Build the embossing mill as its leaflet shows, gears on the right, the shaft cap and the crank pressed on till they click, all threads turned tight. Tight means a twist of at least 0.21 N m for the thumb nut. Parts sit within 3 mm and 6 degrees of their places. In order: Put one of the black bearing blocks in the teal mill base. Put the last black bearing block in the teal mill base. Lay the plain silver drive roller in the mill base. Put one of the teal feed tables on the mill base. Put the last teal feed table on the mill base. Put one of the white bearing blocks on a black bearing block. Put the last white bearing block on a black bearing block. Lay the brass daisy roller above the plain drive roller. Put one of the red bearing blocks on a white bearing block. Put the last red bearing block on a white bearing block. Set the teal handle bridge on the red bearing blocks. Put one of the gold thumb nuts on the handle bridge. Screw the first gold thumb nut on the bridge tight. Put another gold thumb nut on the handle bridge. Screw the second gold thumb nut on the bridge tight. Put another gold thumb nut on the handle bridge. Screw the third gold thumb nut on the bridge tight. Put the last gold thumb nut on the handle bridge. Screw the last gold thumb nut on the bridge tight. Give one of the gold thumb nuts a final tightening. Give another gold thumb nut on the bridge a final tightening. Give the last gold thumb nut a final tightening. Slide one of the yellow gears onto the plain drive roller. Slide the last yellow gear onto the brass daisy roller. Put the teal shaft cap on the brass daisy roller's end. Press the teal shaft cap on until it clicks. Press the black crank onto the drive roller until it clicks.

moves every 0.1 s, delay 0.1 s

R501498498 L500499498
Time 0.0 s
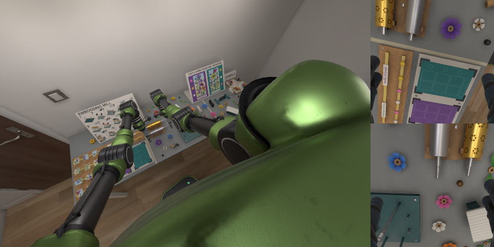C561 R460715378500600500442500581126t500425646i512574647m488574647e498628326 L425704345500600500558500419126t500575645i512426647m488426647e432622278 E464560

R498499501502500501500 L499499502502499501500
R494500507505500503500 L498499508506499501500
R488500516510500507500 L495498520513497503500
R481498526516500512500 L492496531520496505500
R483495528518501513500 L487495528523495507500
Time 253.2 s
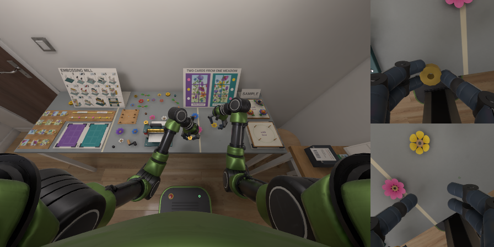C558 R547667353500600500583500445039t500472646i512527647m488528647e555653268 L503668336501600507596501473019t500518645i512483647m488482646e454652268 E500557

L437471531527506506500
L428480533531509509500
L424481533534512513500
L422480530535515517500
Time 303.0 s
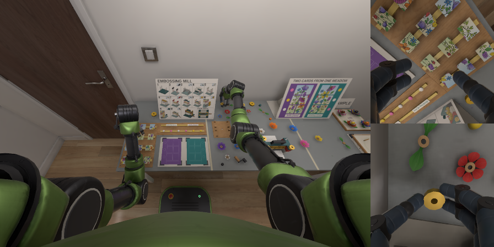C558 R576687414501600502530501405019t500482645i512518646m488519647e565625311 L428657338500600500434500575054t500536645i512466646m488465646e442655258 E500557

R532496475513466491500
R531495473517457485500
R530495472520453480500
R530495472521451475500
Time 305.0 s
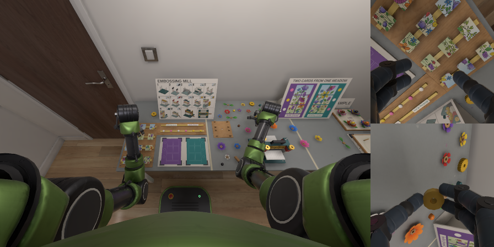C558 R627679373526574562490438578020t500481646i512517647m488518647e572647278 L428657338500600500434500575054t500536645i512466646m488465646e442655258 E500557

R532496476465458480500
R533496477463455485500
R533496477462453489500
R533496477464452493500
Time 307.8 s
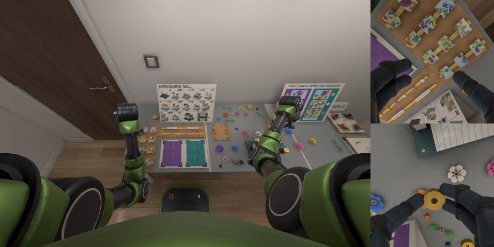C558 R651677354500600499402500517019t500482645i512518647m488518647e585638288 L428655338500600500434500575054t500536645i512466646m488465646e442655259 E500557

R499471499e501472501 L499472499e500473501
R499471499e501472501 L499472499e500473501
R499471499e501472501 L499472499e500473501
R499472499e501472501 L499473499e500473501
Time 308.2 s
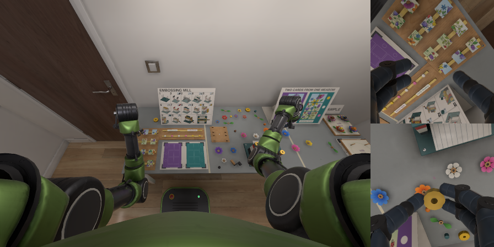C558 R651677354500600499402500517019t500482645i512518647m488518647e585638288 L428655338500600500434500575054t500536645i512466646m488465646e442655259 E500557

R499472499e500472501 L499473499e500473501
R499474499e500472501 L499475499e500473499
R499479499e500473500 L499480499e500474496
R499486499e500481500 L499487499e500481496
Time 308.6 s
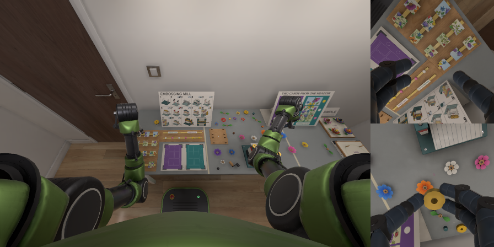C558 R651677354500600499402500517019t500482645i512518647m488518647e585637288 L428655338500600500434500575054t500536645i512466646m488465646e442654259 E500557

hold
hold
hold
R499498492
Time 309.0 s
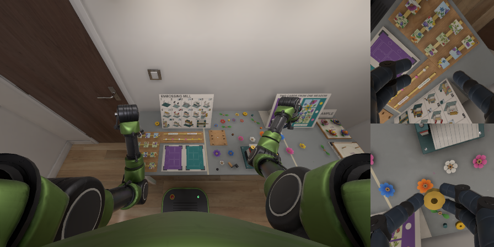C558 R651679354500600499402500517019t500482645i512518647m488518647e585639288 L428657338500600500434500575054t500536645i512466646m488465646e442655258 E500557

R499501482
R499512463 L499499498
R500524448501500500500
R499539440
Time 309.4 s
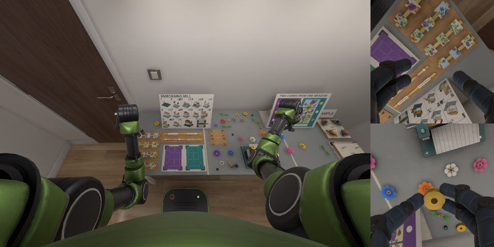C558 R651681347500600500402500517019t500482645i512518647m488518647e582643280 L428657338500600500434500575054t500536645i512466646m488465646e442655258 E500557

R499546442
R498539456
R499525472
R499510486
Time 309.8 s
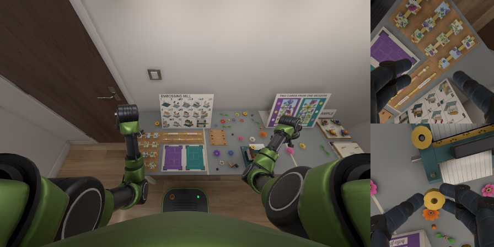C558 R651694330500600500402500517019t500482645i512518647m488518647e576650269 L428656338500600500434500575054t500536645i512466646m488465646e442655259 E500557

R499503494
hold
hold
hold
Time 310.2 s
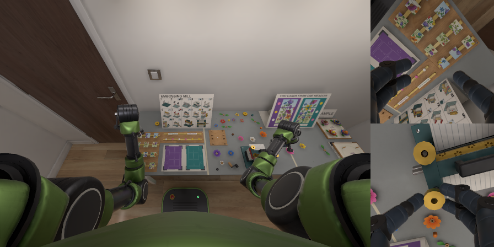C558 R651696328500600500402500517019t500482645i512518647m488518647e576650267 L428657338500600500434500575054t500536645i512466646m488465646e442655258 E500557

hold
R498503499500500501500
R497507499500500502500
R497509499501500502500
R498508499501502501500t500506498i500495498m500492497
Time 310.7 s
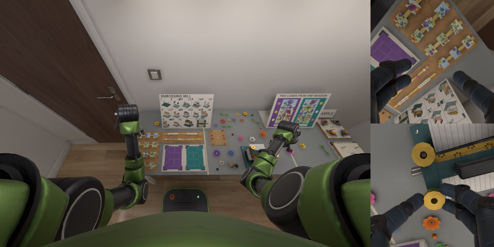C558 R651699328498600500402498517019t500482645i512518647m488518647e576650267 L428657338500600500434500575054t500536645i512466646m488465646e442655258 E500557

R499505499501510500500
R499503499500522500500
R499500499500537500500
R498500498500550500500 L500500499
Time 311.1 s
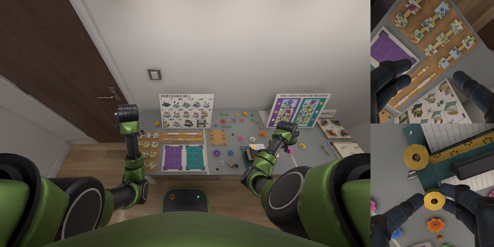C558 R651700328498600501410498543019t500482645i512517646m488519646e578649270 L428657338500600500434500575054t500536645i512466646m488465646e442655258 E500557

R498500499500555500500
R499500499499552500500
R499499499499539500500
R499499498499524500500
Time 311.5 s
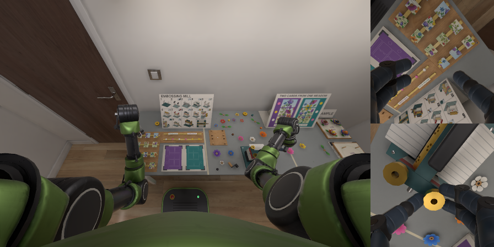C558 R650700328499600502442498581019t500482645i512517646m488518646e583645276 L428657338500600500434500575054t500536645i512466646m488465646e442655258 E500557

hold
hold
hold
hold
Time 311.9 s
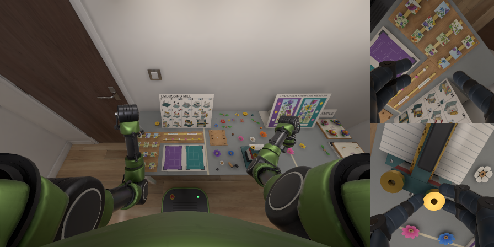C558 R650700327499600501450498586019t500482645i512517646m488519646e584644277 L428657338500600500434500575054t500536645i512466646m488465646e442655258 E500557

R500499500499500500500t500505499i500497500m500494499
R500498500t500502500i500499500m500498500
R500498501t500499500i500501500m500501500
R500498500499499500500t500498500i500502500m500502500
R500499500499492500500t500497499i500503499m500503499
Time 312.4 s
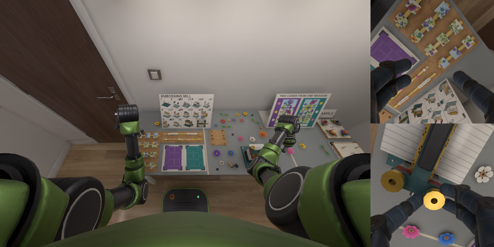C558 R650700328499600500450499586022t500480645i512519647m488520647e584644278 L428657338500600500434500575054t500536645i512466646m488465646e442655258 E500557

R500499500500484500500t500496500i500503500m500504500
R499499500500473500500t500497500i500503500m500502500
R499499499500466500500
R496499500500466499500t500499500i500502500
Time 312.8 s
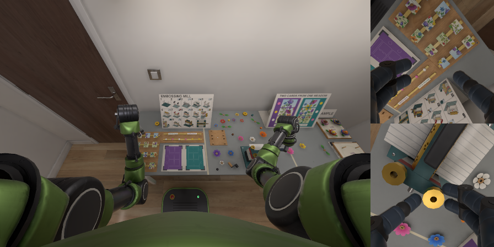C558 R650700328499600499426500567029t500477645i512522646m488523647e582646275 L428657338500600500434500575054t500536645i512466646m488465646e442655258 E500557

R494499502500471499500t500499500m500501500
R493499502501481499500t500499500
hold
hold
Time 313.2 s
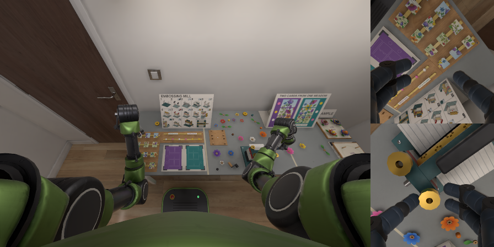C558 R649700329500600500414500551032t500475645i512523646m488524647e578648272 L428657338500600500434500575054t500536645i512466646m488465646e442655258 E500557

R499499500500499500500
hold
hold
R493500496
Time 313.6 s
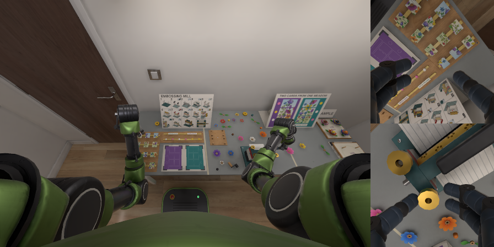C558 R649700329500600500413500550032t500474645i512523646m488524647e578648272 L428657338500600500434500575054t500536645i512466646m488465646e442655258 E500557

R487499492t500502500
R481500492
R478500495
R478499504t500505499
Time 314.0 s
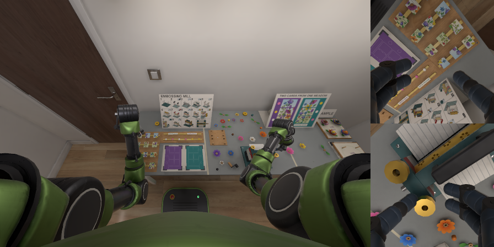C558 R644700327500600500413500550035t500472646i512523646m488524647e574650269 L428657338500600500434500575054t500536645i512466646m488465646e441655258 E500557

R480499511t500506499
R487499519t500507499
R496499523
R507499523t500504499
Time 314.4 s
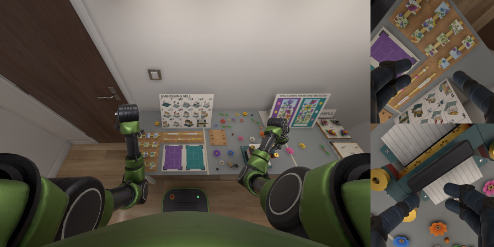C558 R640700333500600499413500550027t500480645i512523646m488524647e574650271 L428657339500600500434500575054t500536645i512466646m488465646e442655259 E500557

R515500518
R520500509t500499500
R521499500t500497500
R518499491t500495501
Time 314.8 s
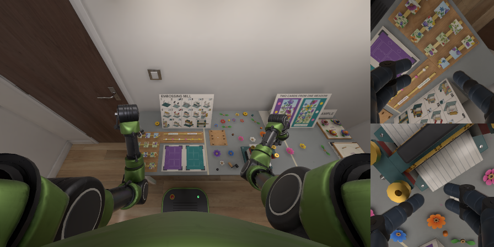C558 R645700336500600499413500550025t500481644i512523646m488524647e578647275 L428657338500600500434500575054t500536645i512466646m488465646e442655258 E500557

R514499485t500493501
R508500479t500491502
R501500477t500491502
R493500475t500493502
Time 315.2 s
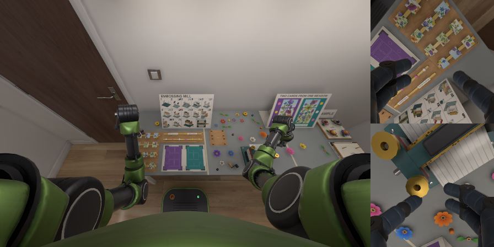C558 R649700331500600500413500549033t500473646i512523646m488524647e578647273 L428657338500600500434500575054t500536645i512466646m488465646e441655257 E500557

R486499479
R481499487t500501500
R479499496t500503499
R480500505t500504499
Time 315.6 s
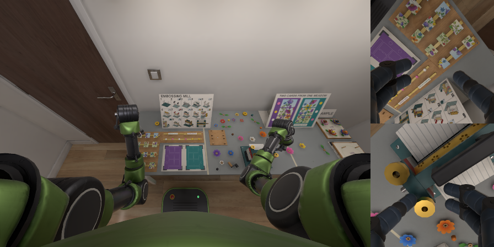C558 R643700327500600500413500550035t500471646i512523646m488524647e575650269 L428657339500600500434500575054t500536645i512466646m488465646e442655259 E500557

R483500512t500505499
R488500518t500506499
R495499522t500507499
R506498524t500506499
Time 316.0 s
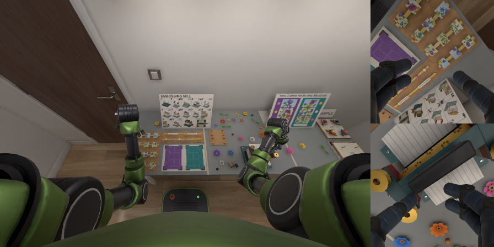C557 R640700333500600499414500551028t500478645i512523646m488524647e574650272 L428657339500600500434500575054t500536645i512466646m488465646e442655259 E500557

R515499520
R521500511
R522500501t500498500
R520499491t500496501
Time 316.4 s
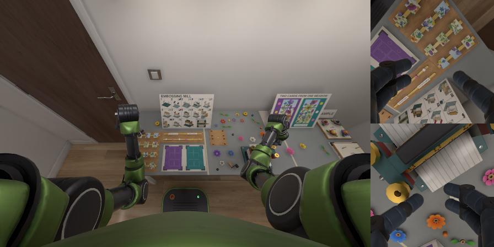C558 R645700336500600499413500550025t500481644i512523646m488524647e578647275 L428657338500600500434500575054t500536645i512466646m488465646e442655258 E500557

R515499484t500494501
R508499479t500494502
R500500477t500493502
R492500476t500494501
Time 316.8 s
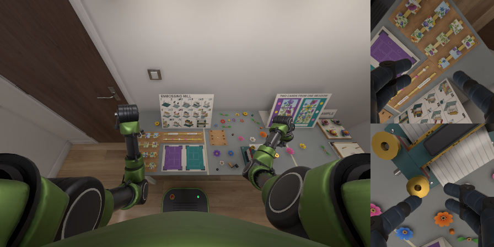C558 R649700331500600500413500549033t500474646i512523646m488524647e578647273 L428657338500600500434500575054t500536645i512466646m488465646e441655257 E500557

R486500480
R481499487t500501500
R479499495t500503500
R480499505t500503500
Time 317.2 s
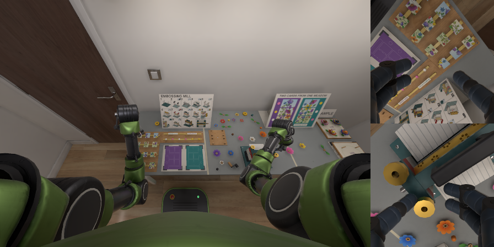C558 R643700327500600500413500550035t500471646i512523646m488524647e575650269 L428657339500600500434500575054t500536645i512466646m488465646e442655259 E500557

R482500512t500505499
R489499518t500505499
R496499522t500506498
R507498523t500506499
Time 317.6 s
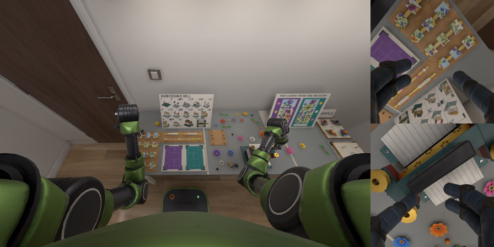C557 R640700331500600499414500551030t500477645i512523646m488524647e574650271 L428657339500600500434500575054t500536645i512466646m488465646e442655259 E500557

R515499520
R521501511t500499500
R522501501t500497501
R519499491t500496501
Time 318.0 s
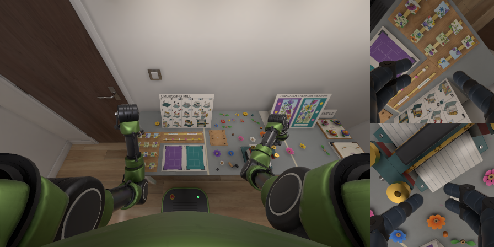C558 R645700336500600499413500550025t500481644i512523646m488524647e578647275 L428657338500600500434500575054t500536645i512466646m488465646e442655258 E500557

R515499484t500494501
R508499479t500493502
R502500477t500492502
R497500480
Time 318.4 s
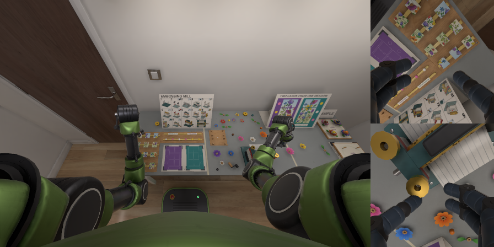C558 R649700331500600500413500549033t500474646i512523646m488524647e578647273 L428657338500600500434500575054t500536645i512466646m488465646e441655257 E500557

Rt500498500
Rt500501500
hold
Rt500503499
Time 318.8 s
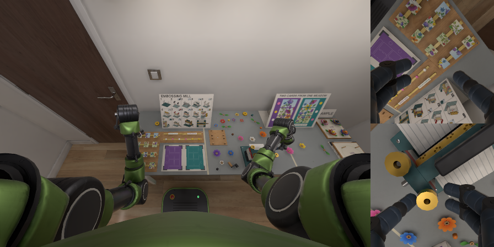C558 R648700329500600500413500550035t500472646i512523646m488524647e578648272 L428657339500600500434500575054t500536645i512466646m488465646e442655258 E500557

Rt500504499
hold
R498499498t500505499
R494499495t500505499
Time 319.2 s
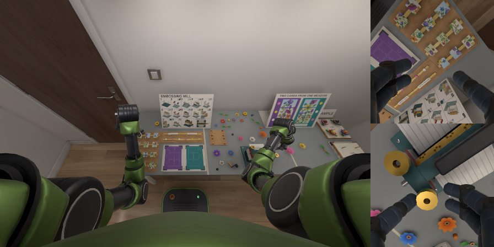C558 R648700329500600500413500550034t500473646i512523646m488524647e577648272 L428657338500600500434500575054t500536645i512466646m488465646e442655258 E500557

R489499492t500505499
R483499492t500506499
R478499496
R478499504t500507499
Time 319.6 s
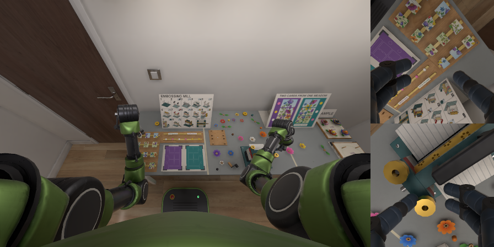C558 R643700327500600499413500550034t500473646i512523646m488524647e574650269 L428657338500600500434500575054t500536645i512466646m488465646e441655258 E500557

R480499511
R488498519t500508498
R496498523
R506499522
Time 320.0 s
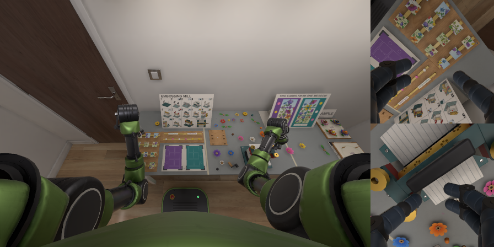C558 R640700332500600499414500550026t500481644i512523646m488524647e574650272 L428657339500600500434500575054t500536645i512466646m488465646e442655259 E500557

R513500517t500499500
R518499508t500496501
R520499500t500494501
R518499492t500494502
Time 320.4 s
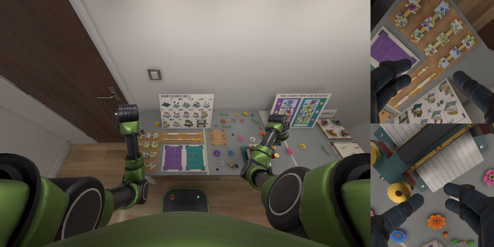C558 R645700336500600500413500550025t500481644i512523646m488524647e578647275 L428657338500600500434500575054t500536645i512466646m488465646e442655258 E500557

R515499485t500492502
R509499479t500491502
R502500476t500491502
R493500475t500493501
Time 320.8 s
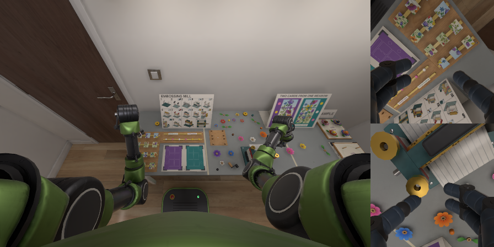C558 R648700330500600500413500550035t500471646i512523646m488524647e578647273 L428657338500600500434500575054t500536645i512466646m488465646e441655257 E500557

R486499480
R481498488t500501500
R479499496t500504499
R480500505t500505499
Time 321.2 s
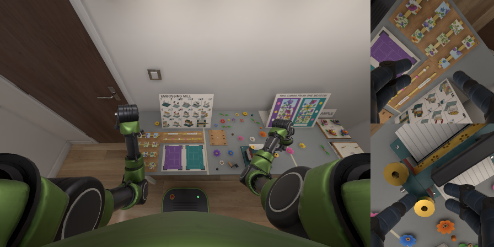C558 R644700327500600500413500550036t500471646i512523646m488524647e575650269 L428657339500600500434500575054t500536645i512466646m488465646e442655259 E500557

R483500512t500505499
R489499518t500506499
R496499522t500507499
R507499523t500506499
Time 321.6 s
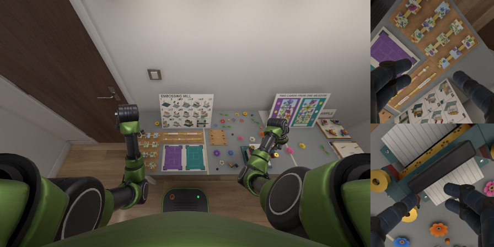C557 R640700332500600499414500551029t500477645i512523646m488524647e574650272 L428657339500600500434500575054t500536645i512466646m488465646e442655259 E500557

R515500520
R520500511
R522500501t500497501
R519499491t500496501
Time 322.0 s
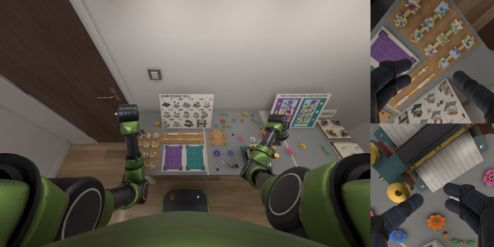C558 R645700336500600499413500550025t500481644i512523646m488524647e578647275 L428657338500600500434500575054t500536645i512466646m488465646e442655258 E500557

R515498484t500494502
R508499479t500493502
R501499477t500492502
R492500476t500494501
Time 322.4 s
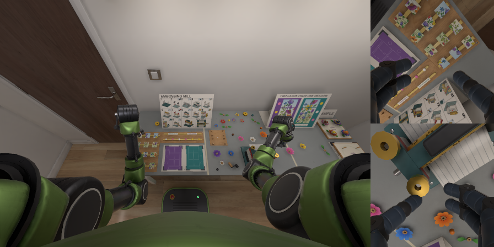C558 R649700331500600500413500549033t500474646i512523646m488524647e578647273 L428657338500600500434500575054t500536645i512466646m488465646e441655257 E500557

R485499480t500498500
R481499487t500501499
R479499495t500502499
R480500505t500503499
